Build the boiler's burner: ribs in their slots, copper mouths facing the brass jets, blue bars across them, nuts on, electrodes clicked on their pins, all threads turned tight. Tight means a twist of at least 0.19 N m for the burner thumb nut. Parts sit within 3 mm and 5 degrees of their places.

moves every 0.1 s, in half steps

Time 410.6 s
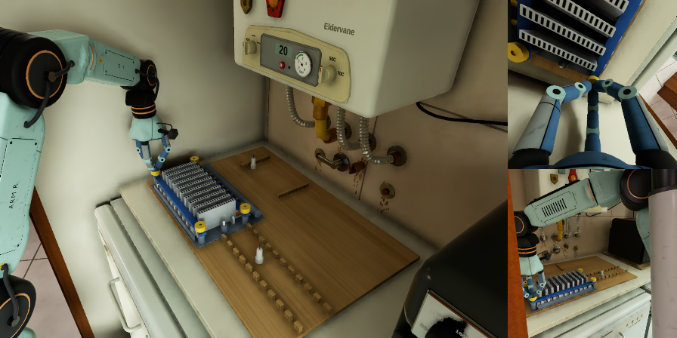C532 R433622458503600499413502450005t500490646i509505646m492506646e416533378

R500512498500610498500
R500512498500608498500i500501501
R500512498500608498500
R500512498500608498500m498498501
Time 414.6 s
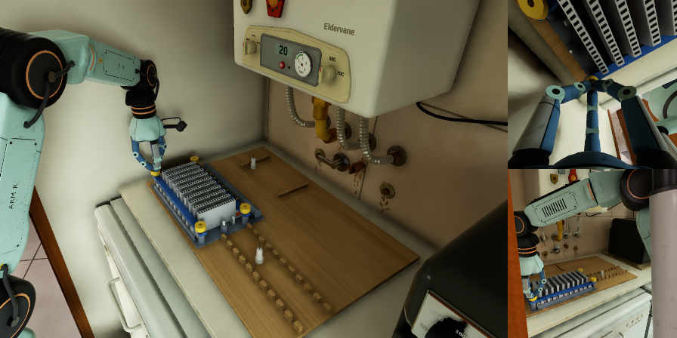C532 R433622458503600499447501415005t500489646i510505647m491505646e416533378

R502512500500604498500
R502512500502608499500t500500501
R502512500503608497500i499501500
R502512500501608496500
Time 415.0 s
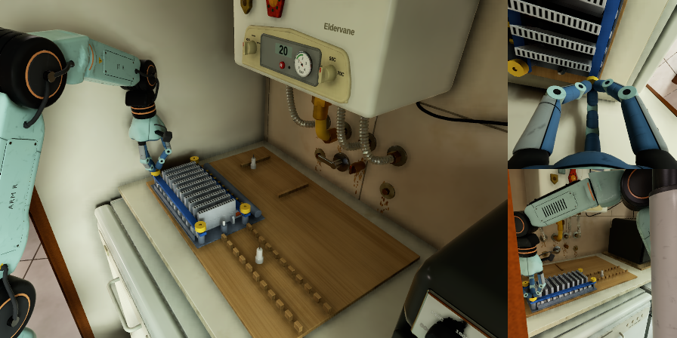C532 R433622458503600499402503478005t500490647i509505646m491506646e416533378

R502512500500610498500
R502512500502608499500
R502512500503606497500
R500512500501608496500m500499501
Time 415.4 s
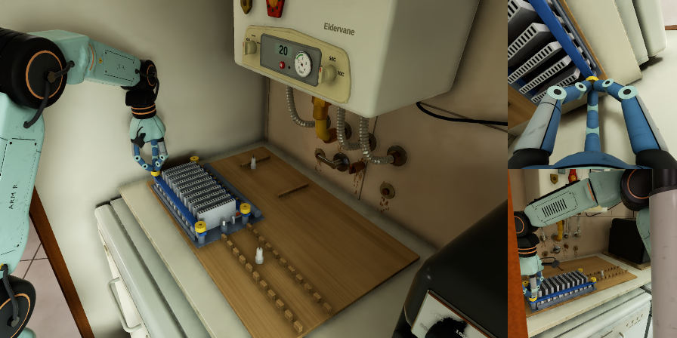C532 R433622458503600499416503554005t500490647i510505646m491506646e416533378

R500512500500610498500t500498500
R502512500502610499500
R502512500503608497500
R502512499500608498500i498502501
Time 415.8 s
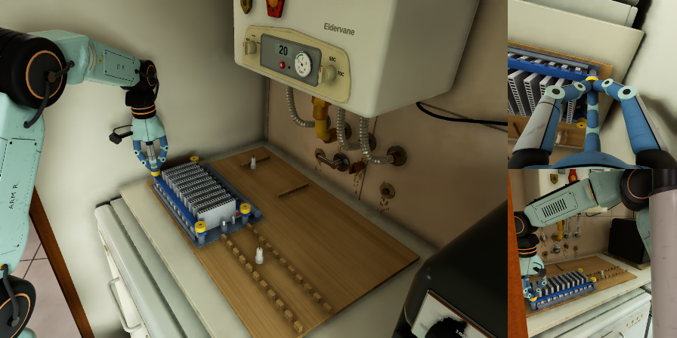C532 R433622458503600499480502598004t500489646i509504646m492505646e416533378

R500512498500608498500t500499501i499502501m498499501
R500510498500600498500
R500500498500564498500i499503501m497499501
R502490500500518500500i500502501
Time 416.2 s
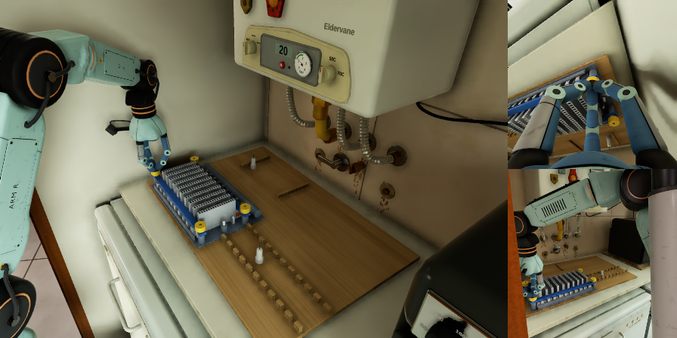C532 R433622458503600498535501594005t500489647i508505646m491505647e416533378

R502490500498462500500i500502501
R500494500498418501500t500501500i501499500m500501500
R498498500497398503500
R500500500497396503500
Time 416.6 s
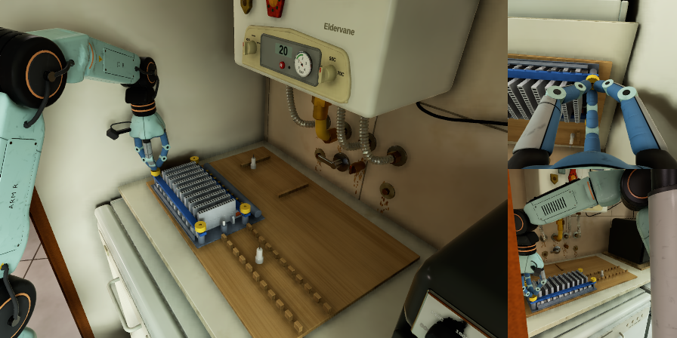C532 R433620458503600498487502599006t500489647i509506647m490505647e416533378

R500500500498394501500
R500500500498392501500m501500500
R500500500497392503500
R500500500497396503500
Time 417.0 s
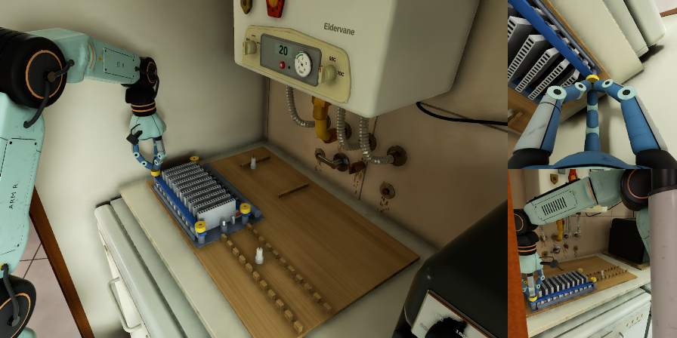C532 R433620458503600498415503552005t500490647i509506647m491505647e416533378

R500500500498396501500
R500500500498392501500
R500500500498394501500
R500502500497394503500
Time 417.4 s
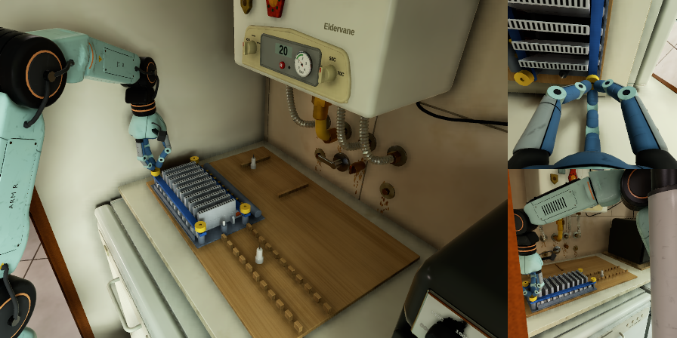C532 R433620458503600498403503475005t500490647i509506647m491505647e416533377

R500500500497394503500
R500500500498396501500
R500500500498392501500
R500500500498402501500
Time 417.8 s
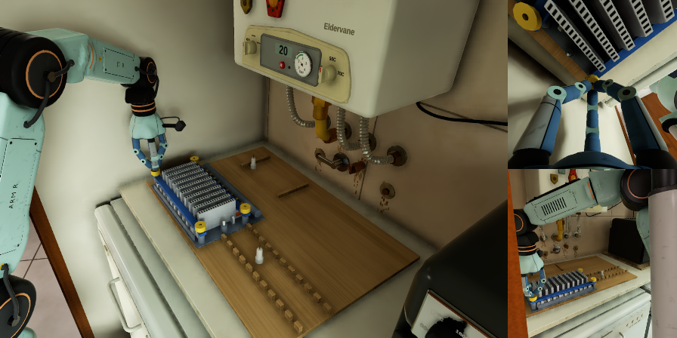C532 R433620458503600498450500414005t500490647i509506647m491505647e416533378

R500500500498438501500
hold
hold
hold
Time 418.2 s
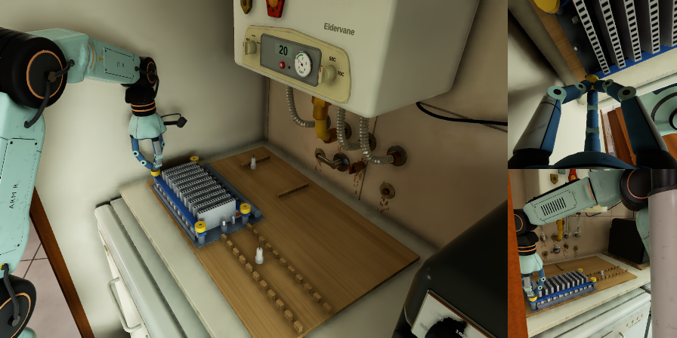C532 R433620458503600498466499406005t500490647i509506647m491505647e416533378

R500512500
R500522500500506500500
R502516500502544499500
R502514500502584499500t500499500
